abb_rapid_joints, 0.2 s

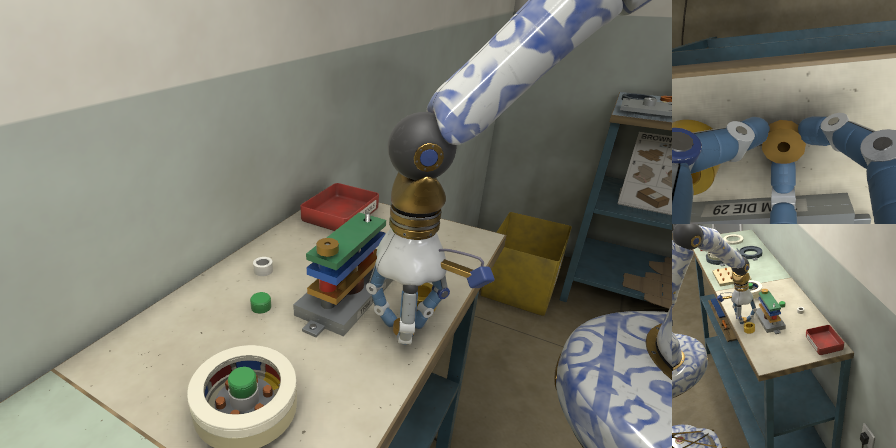R joints 0 21 26 118 -14 43 -20, 423 144 16, 0 0 -100, 59 81 0, 24, tips 0 -20 145, 17 10 145, -18 10 146. Torso joints 466. Base. Camera 252 610 431, 46 -75 -47, -86 -52 0
MoveAbsJ [0.2,21.0,25.7,118.4,-13.5,43.3,-20.1], vmax, fine, tool0;
g_MoveTo 24.1;
Set_thumb [0.0,-20.0,145.1];
Set_index [17.0,9.9,145.4];
Set_middle [-17.9,9.8,145.8];
Set_torso [465.8];
Set_base [0.0,0.0,0.0];

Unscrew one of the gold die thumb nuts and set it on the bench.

g_MoveTo 29.6;
Set_thumb [0.0,-23.4,145.3];
Set_index [19.4,11.4,145.6];
Set_middle [-20.4,11.3,146.1];
Set_base [0.0,-0.1,0.0];
